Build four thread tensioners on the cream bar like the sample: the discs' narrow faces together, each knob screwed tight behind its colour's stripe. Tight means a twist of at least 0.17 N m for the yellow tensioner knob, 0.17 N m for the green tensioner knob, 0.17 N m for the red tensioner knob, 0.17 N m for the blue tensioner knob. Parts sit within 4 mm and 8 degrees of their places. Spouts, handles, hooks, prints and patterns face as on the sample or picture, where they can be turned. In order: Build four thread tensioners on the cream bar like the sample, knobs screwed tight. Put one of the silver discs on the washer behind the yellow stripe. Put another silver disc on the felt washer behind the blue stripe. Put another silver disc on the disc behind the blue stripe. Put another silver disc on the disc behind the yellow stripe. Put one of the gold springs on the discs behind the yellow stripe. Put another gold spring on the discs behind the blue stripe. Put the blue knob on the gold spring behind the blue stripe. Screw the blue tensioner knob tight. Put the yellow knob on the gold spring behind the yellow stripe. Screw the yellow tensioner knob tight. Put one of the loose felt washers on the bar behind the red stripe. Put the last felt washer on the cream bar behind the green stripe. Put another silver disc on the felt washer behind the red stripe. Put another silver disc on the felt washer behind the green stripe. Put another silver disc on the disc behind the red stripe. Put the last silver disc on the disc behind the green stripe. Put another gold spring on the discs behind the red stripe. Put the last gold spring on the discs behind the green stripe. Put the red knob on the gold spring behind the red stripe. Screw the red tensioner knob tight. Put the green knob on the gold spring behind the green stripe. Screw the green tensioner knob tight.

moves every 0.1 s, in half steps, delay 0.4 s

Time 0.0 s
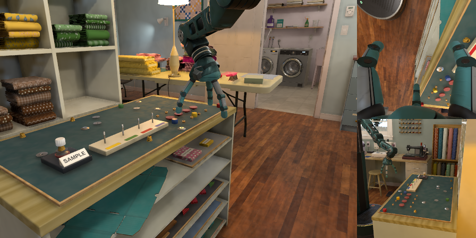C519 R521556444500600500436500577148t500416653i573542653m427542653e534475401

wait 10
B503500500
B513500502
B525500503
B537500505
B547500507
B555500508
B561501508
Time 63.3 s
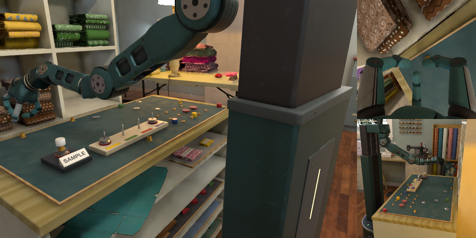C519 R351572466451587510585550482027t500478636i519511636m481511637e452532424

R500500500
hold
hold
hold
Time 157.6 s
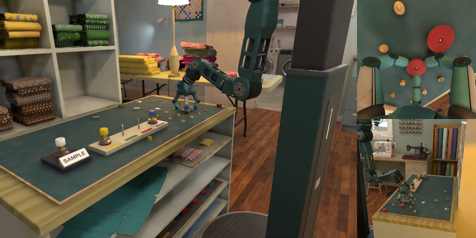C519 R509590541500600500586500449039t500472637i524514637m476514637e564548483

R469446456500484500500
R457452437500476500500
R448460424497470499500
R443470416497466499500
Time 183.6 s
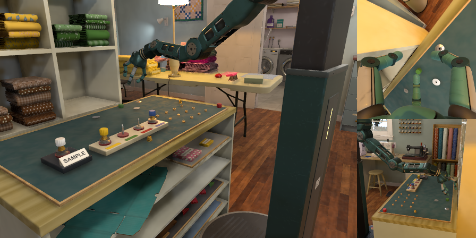C519 R434556589454587519576549457070t500457651i538522652m463522652e521513524

R502506499
R500520500e500520500
R500536500e500538500
R500546500e500546500
R498548501e500542500
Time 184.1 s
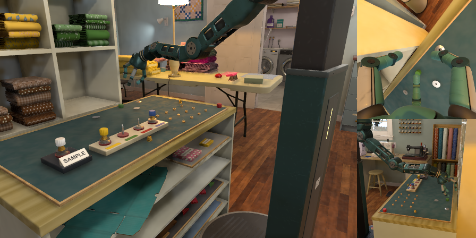C519 R434558589454587520575550457070t500457651i538522652m463522652e521513524

R500546500e500542500
R500534500e500542500
R500520500e502532499
Re500512500
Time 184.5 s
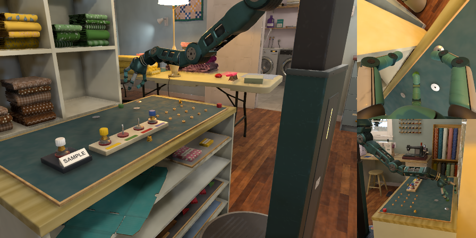C519 R434565589454587520575550457070t500457651i538522652m463522652e521520524

hold
hold
hold
hold
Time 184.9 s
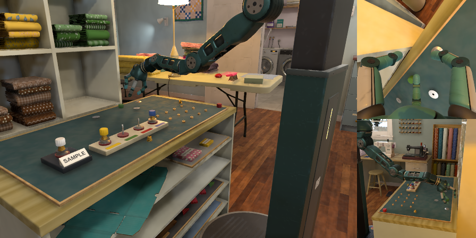C519 R434573589454587520575550457070t500457651i538522652m463522652e521528524

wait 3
R502518499
R503536501
R501542502
R498536501
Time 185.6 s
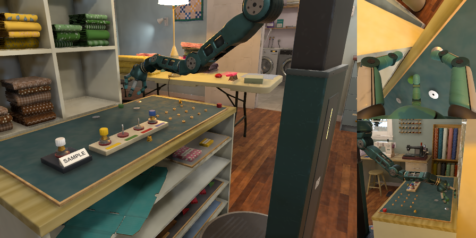C519 R434573589454587520575550457070t500457651i538522652m463522652e521528524

R500524500
R500508500
R502502499
R504502495
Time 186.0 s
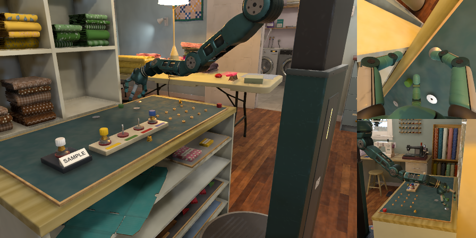C519 R434578589454587520575550457070t500457651i538522652m463522652e520527524

R510502489
R518502484
R527502475i501501500
R534502468
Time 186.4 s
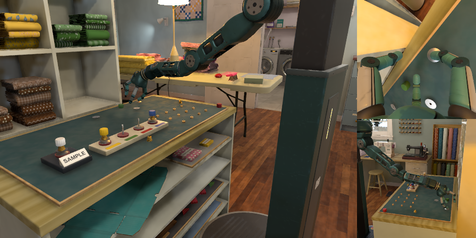C519 R434582589454587520575550457069t500457651i537521651m463522652e520526525

R538502466
R538502466
R538502466
R536500467i502501500
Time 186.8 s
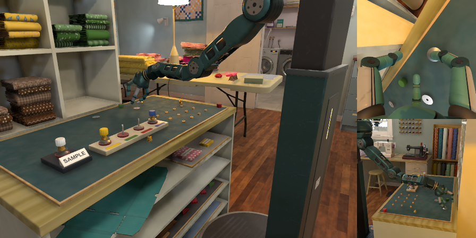C519 R438582586454587520576550457069t500457651i537521651m463522652e524534520

R531502470
R524500478t500502496i499499496m502499496
R511494488t500507491i493496489m507496489
R503486498t500511487i489494486m510494486
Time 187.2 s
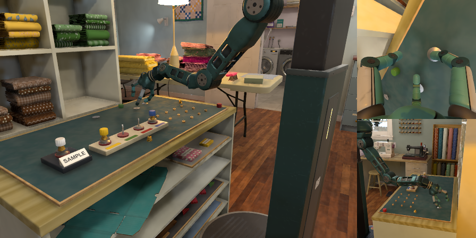C519 R446582578454587520575550457069t500457651i537521651m463522652e533545512

R501486502499500496500t500512489i490494489m509495489
R502486506499498491500t500508494i497498495m503498495
R504488507496498486500i498499498m502499498
R507492510494498480500i497499500m503498500
